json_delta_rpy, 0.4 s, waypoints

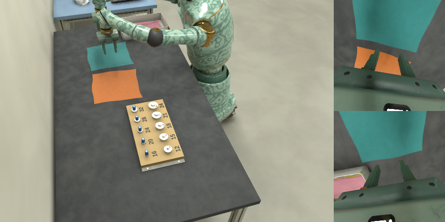R 696 -50 109, 0 1 -100, 99 12 0, 50. L 672 173 109, 0 0 -100, -99 -12 0, 50. Base. Camera 619 1614 1078, -13 -68 -72, -98 19 0

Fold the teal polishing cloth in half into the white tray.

{"right": {"position": {"x": 3.2, "y": -2.4, "z": -96.2}}, "left": {"position": {"x": 2.1, "y": -2.4, "z": -95.6}}, "base": {"forward": 0.2, "left": 0.1, "turn_left": 0.0}}
